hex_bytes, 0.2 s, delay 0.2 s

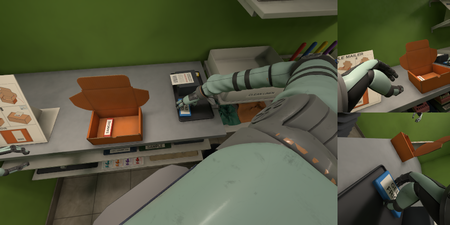R 96 625 447, -4 98 21, -99 -1 -13, 53, tips 14 18 104, 17 85 104, 3 82 105. L -447 475 139, 58 70 41, 19 38 -91, 22, tips 13 -22 105, 18 -56 105, 4 -57 105. Base. Head -35 56. Camera 1525, 1 83 55, 100 -1 0

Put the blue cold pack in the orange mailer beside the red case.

7EF7FF7C280080080084F800800800800800800800800800800800800800800800BA6800800800800800800800800800800800800800800
